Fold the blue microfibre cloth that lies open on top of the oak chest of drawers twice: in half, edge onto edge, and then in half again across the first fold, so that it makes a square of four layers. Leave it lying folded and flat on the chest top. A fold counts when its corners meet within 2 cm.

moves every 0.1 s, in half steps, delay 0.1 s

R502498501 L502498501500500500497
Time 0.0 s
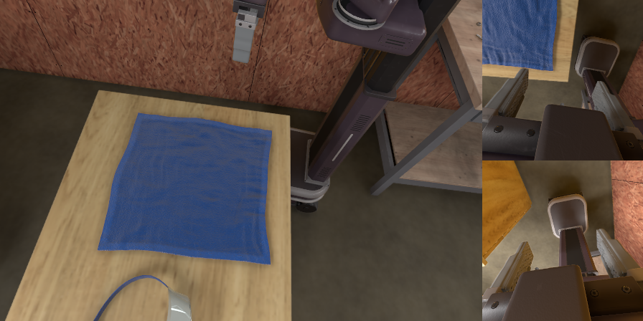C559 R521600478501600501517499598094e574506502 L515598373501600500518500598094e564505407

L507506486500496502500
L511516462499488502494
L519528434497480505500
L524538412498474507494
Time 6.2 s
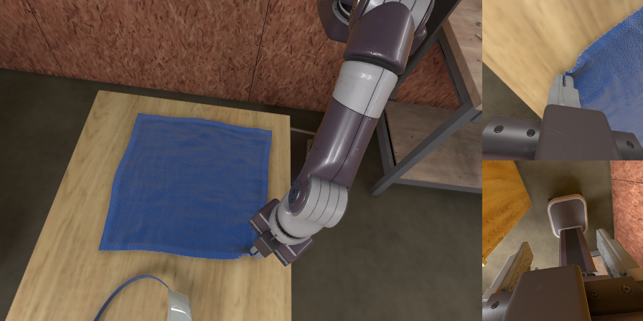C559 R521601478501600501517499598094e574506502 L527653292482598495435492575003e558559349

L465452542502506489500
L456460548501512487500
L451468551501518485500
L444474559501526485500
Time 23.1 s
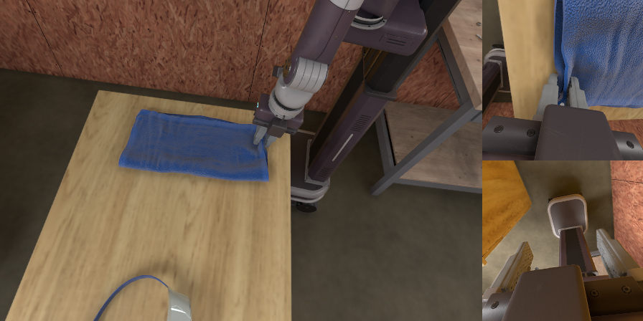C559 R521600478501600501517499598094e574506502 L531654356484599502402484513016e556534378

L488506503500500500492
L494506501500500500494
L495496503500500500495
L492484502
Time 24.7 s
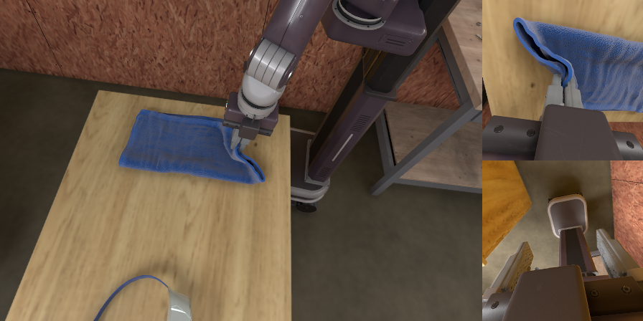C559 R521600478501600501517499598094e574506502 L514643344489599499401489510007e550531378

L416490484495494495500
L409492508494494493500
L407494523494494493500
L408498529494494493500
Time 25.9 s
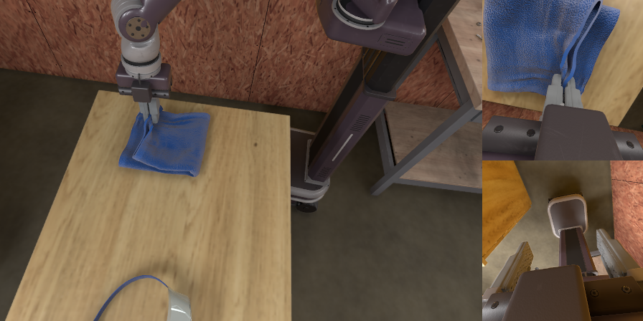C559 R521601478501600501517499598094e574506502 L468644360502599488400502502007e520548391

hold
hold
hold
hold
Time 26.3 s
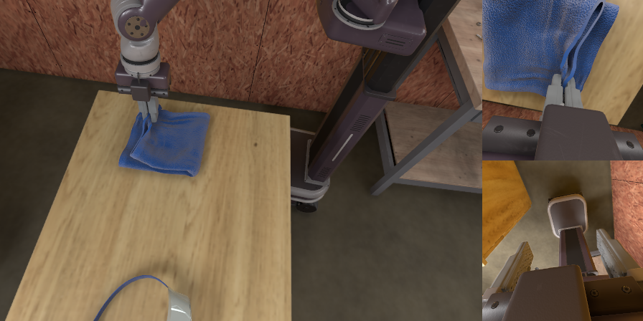C559 R521600478501600501517499598094e574506502 L468645360501599489400502502007e520549391

hold
L501506504501500496500
L502514508
L502520510501500496500
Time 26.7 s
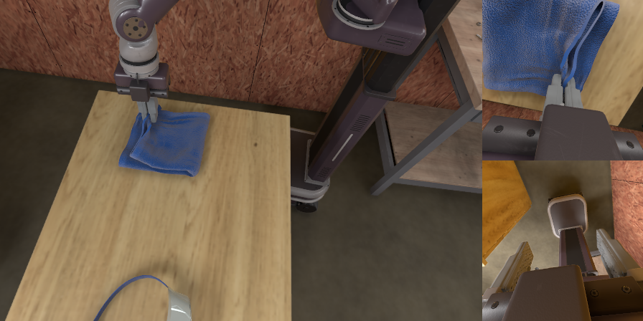C559 R521600478501600501517499598094e574506502 L468646361503599489400503502007e519549391

L500516510501500496513
L494506508
L489496505
L492494502
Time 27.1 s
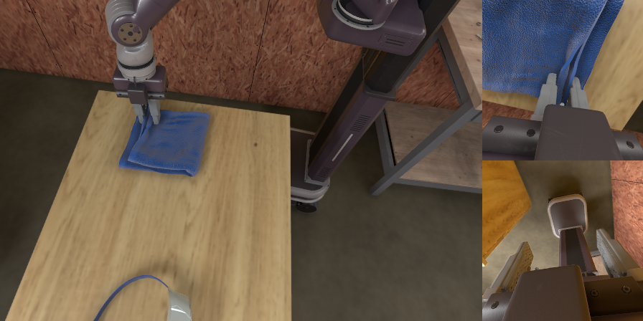C559 R521600478501600501517499598094e574506502 L467649362506599490400506502020e517553392

L498496500500500500500
L502496501
hold
hold
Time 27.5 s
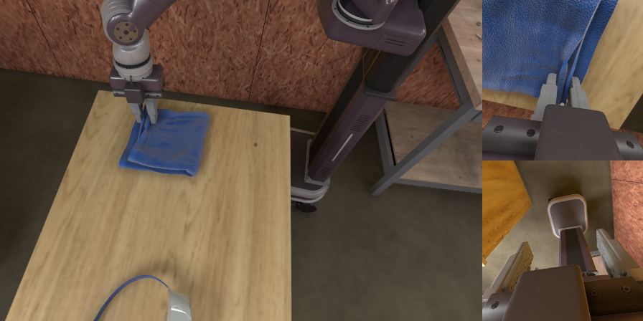C559 R521600478501600501517499598094e574506502 L466648362506599490400506502020e517554392

L502498501
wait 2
L486492501507500511500
L470486503513500519510
L468470504509502520500
L477454508502502516527
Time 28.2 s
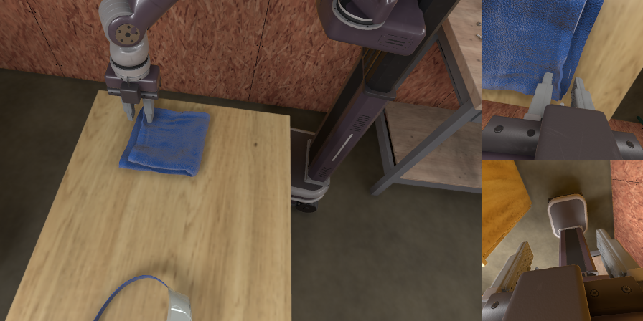C559 R521600478501600501517499598094e574506502 L462647362497600495400497502030e517554390

L489432513497500513500
L498418519498500511523
L505416521499500506500
L507428519501500504500
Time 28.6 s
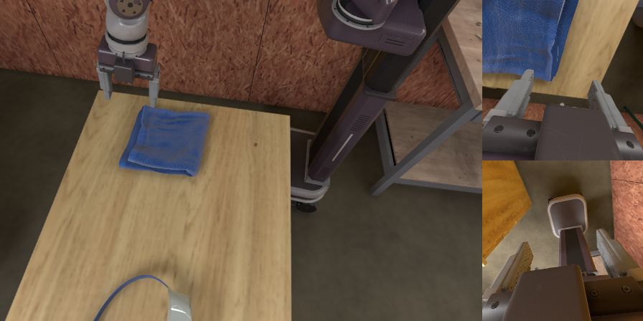C559 R521601478501600501517499598094e574506502 L459632365488599495401488503080e521544393

L505456511
L503482505500500500500
L500496502
hold
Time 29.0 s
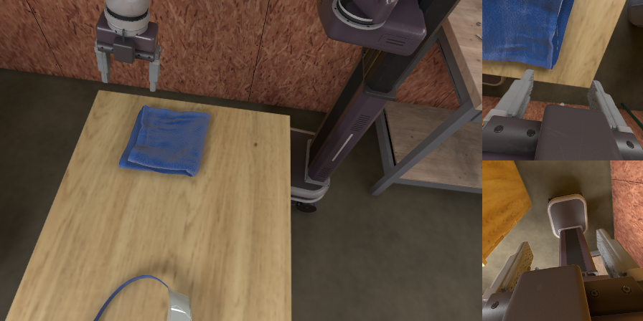C559 R521600478501600501517499598094e574506502 L460625367487599495401487503080e524538395

L503498497498500500492
L508500475491500498500
L512502448483502496488
L512508429476502496500
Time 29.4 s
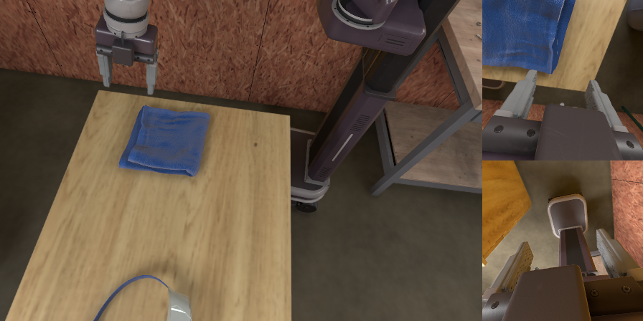C559 R521600478501600501517499598094e574506502 L460625363488599491401488503061e524538394

L512516423476502494491
L512524423478502493500
L513534427479502491493
L511546437483500490500
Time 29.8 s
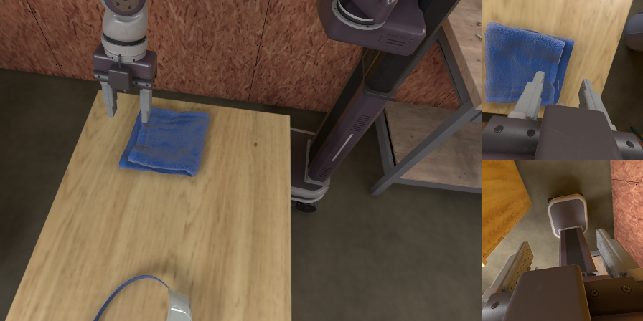C559 R521600478501600501517499598094e574506502 L462630347492597476400494507045e523543390

L510556450487500489500
L507564471493500487500
L505566488497498488500
L504558499
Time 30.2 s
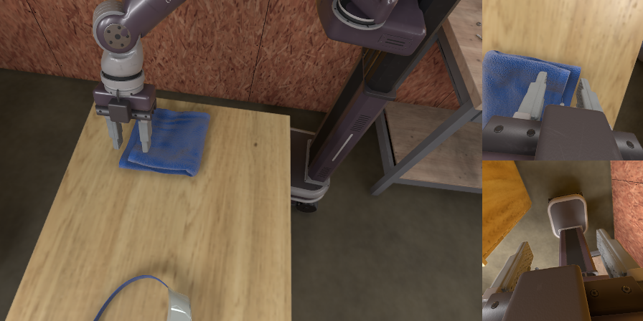C559 R521600478501600501517499598094e574506502 L463642338501595469400503507045e519556386

L502542501500500498500
L507522502
L513506503500500500490
L517498502
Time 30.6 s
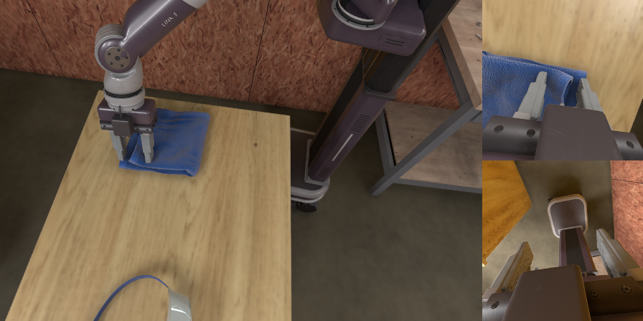C559 R521601478501600501517499598094e574506502 L464650337503595469400506506045e516564385

L515498501500500502490
L515498501500500500490
L515498501500500500490
L515498501500500500490
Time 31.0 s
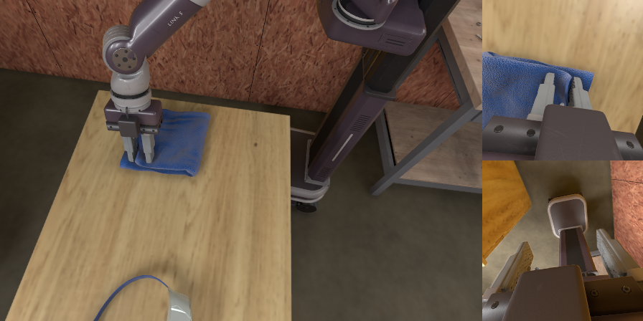C559 R521600478501600501517499598094e574506502 L466650337503595469400505506024e518562385

L515498501500500500490
L513498501500500500492
L507496502500500500493
L502488501
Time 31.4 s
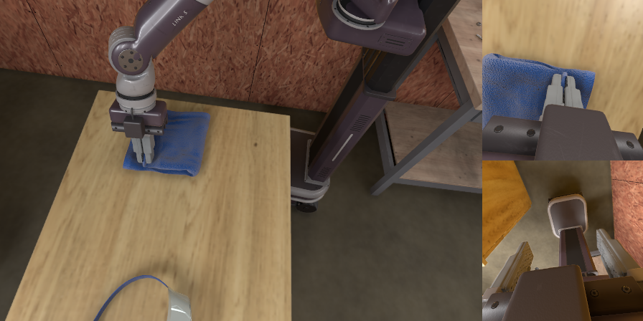C559 R521600478501600501517499598094e574506502 L468650337503595469400505506007e519560384

L500482502
L500476502
L503476503
L504482501
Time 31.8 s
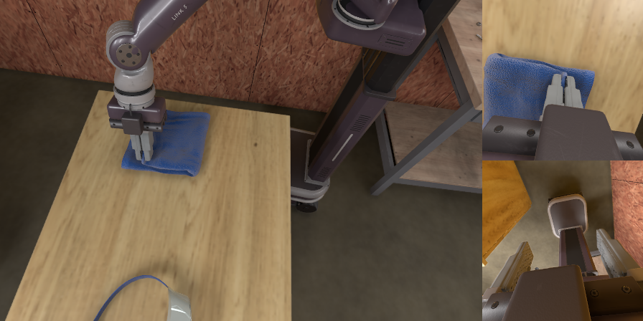C559 R521601478501600501517499598094e574506502 L468647337503595469400505506006e519558385

hold
L502498501
hold
L499496502
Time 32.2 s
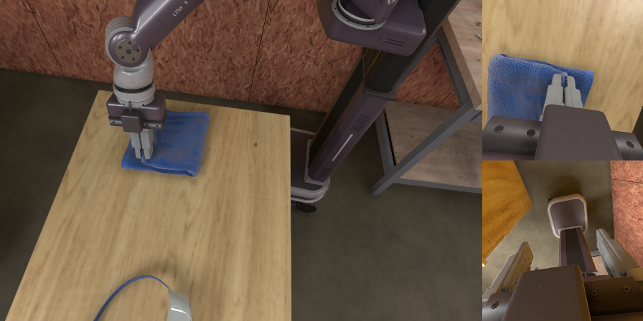C559 R521600478501600501517499598094e574506502 L468646337503595469400505506006e519557385

L489494505501500506500
L475496506502502510500
L468502506505502511500
L470510505505502511500
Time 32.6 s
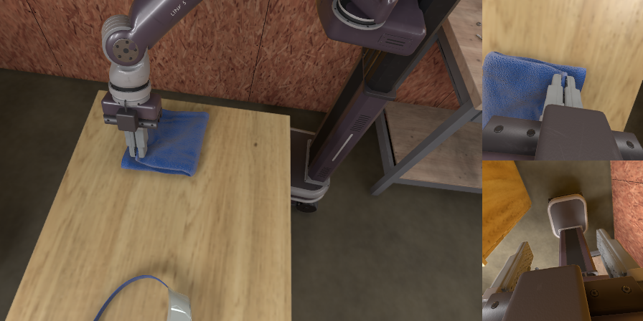C559 R521600478501600501517499598094e574506502 L464646338499596470400501507006e519558385

L478514503
L486516503501500506516
L486506503
L486498503
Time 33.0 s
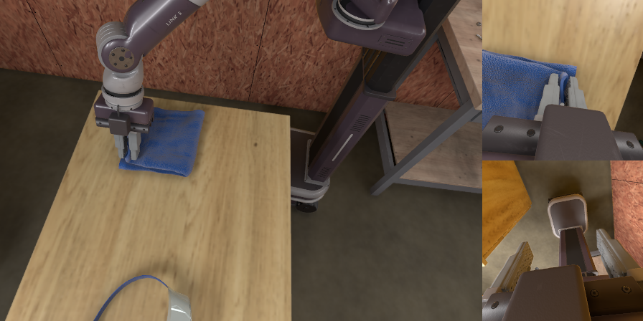C559 R521601478501600501517499598094e574506502 L460649338495596473400497507014e517562384

L489494505
hold
L502496501
hold
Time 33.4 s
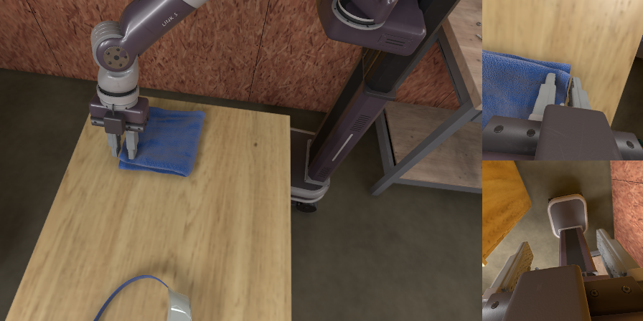C559 R521601478501600501517499598094e574506502 L457649339494596473400496507022e516564384

hold
hold
L490488502500502502500
L480476503499502502500
L483458504497500505500
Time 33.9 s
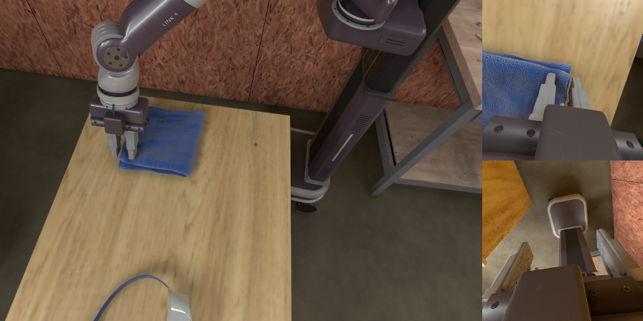C559 R521600478501600501517499598094e574506502 L457648338494596473400495508022e516564384

L494444508498500507509
L504434517501502506500
L512434532507502504518
L518438549511500503500
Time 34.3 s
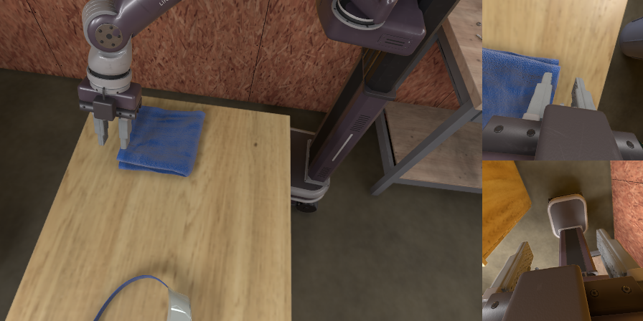C559 R521601478501600501517499598094e574506502 L454638340490596472401492509031e518557386

L524448564516500500521
L527458578520502499500
L533468583524502496514
L533478574522500497500
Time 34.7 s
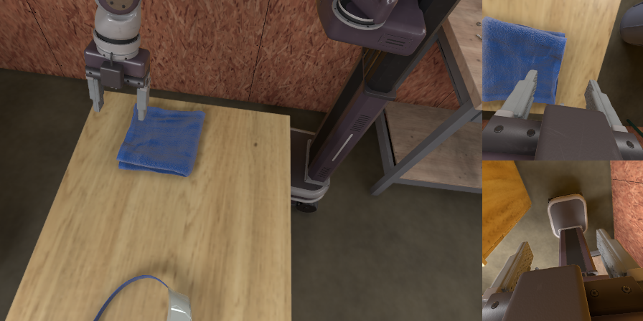C559 R521600478501600501517499598094e574506502 L458627352488598482401489508071e522543391

L527486559520500497500
L517492537514500497500
hold
hold
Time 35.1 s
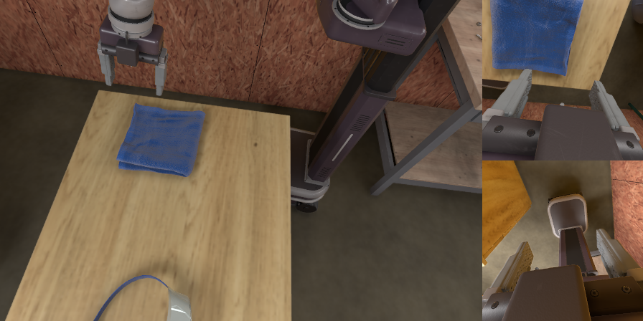C559 R521600478501600501517499598094e574506502 L463624364490599495401490507085e526537394

hold
hold
hold
hold
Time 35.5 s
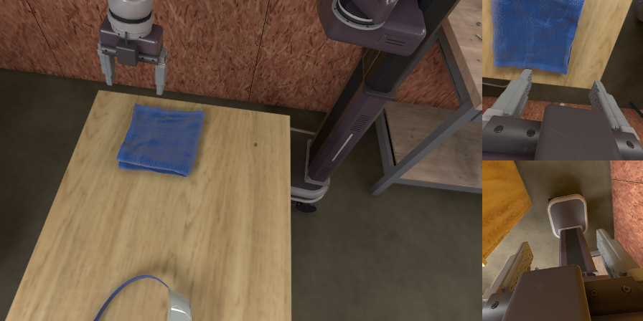C559 R521601478501600501517499598094e574506502 L463624364491599496401491507085e526537394

hold
hold
hold
hold
